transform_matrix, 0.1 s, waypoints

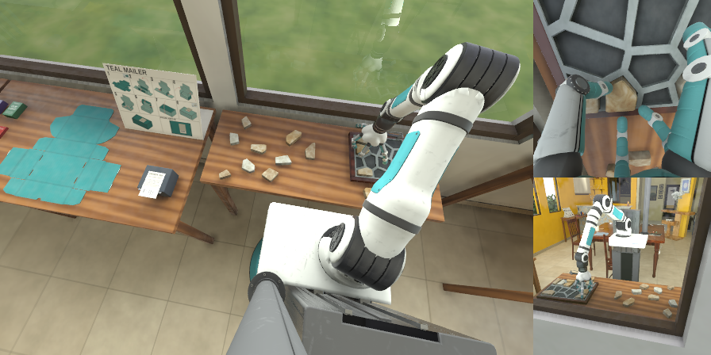R 582 -164 53, 0 0 -100, -56 83 0, 55, tips 0 -36 146, 108 -36 132, 21 29 147, -20 28 147, -112 -36 129. Base. Camera 1 195 894, 38 7 -92, 17 -98 0
matrix: -0.828 -0.561 -0.003 0.582 -0.561 0.828 0.000 -0.164 0.003 0.002 -1.000 0.053; gripper: 0.055; thumb: 0.000 -0.036 0.146; index: 0.108 -0.036 0.132; middle: 0.021 0.029 0.147; ring: -0.020 0.028 0.147; little: -0.112 -0.036 0.129
base: 0.000 0.000 0.000

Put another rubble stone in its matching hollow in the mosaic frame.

matrix: -0.783 -0.622 -0.003 0.578 -0.622 0.783 -0.001 -0.135 0.003 0.002 -1.000 0.077; gripper: 0.063; thumb: 0.000 -0.039 0.146; index: 0.111 -0.037 0.130; middle: 0.023 0.032 0.147; ring: -0.023 0.032 0.147
base: 0.000 0.000 0.001
